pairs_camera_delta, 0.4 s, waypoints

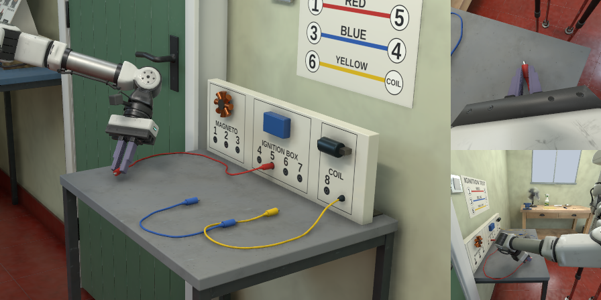R -244 40 1739, -26 91 -34, -93 -13 36, 12. Base. Camera 1405, 2 -95 -31

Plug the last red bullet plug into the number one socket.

position x=+26 y=-50 z=+10 rotation rx=+12.5 ry=-27.6 rz=-10.4 grip=-12 | base forward=+0 left=+0 turn_left=+0.0
